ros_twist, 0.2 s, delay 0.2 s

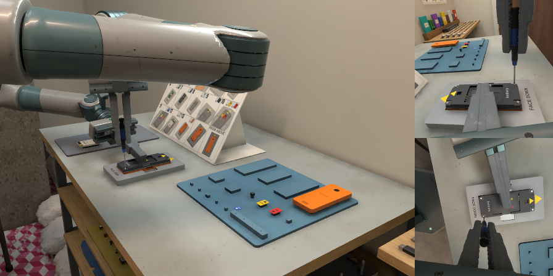R 441 -219 110, 1 0 -100, 73 -68 1, 12. L 505 -216 40, -27 -90 -33, -96 29 0, 0. Base. Camera -183 -811 402, 82 47 -33, 50 -87 0

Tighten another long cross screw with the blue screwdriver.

right_twist: {linear: {x: 0.003, y: 0.003, z: 0.000}, angular: {x: -0.01, y: 0.00, z: -2.11}}
right_gripper: {position: 0.000}
left_twist: {linear: {x: 0.000, y: 0.000, z: 0.000}, angular: {x: 0.00, y: 0.00, z: 0.00}}
left_gripper: {position: 0.000}
cmd_vel: {linear: {x: 0.000, y: 0.000}, angular: {z: 0.00}}
